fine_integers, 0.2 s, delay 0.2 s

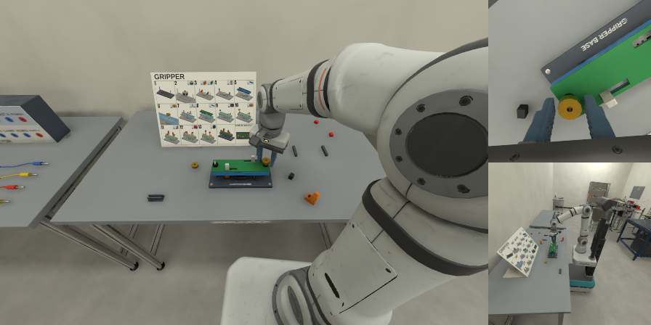R 420 116 94, -1 0 -100, 39 92 0, 35. Base. Camera 3 157 524, 68 6 -73, 8 -100 0
42048,11574,9369,-6310,-30714,11,3536,0,0,0

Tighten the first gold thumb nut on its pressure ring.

42098,11488,9371,301,-31352,39,3536,4,1,-3
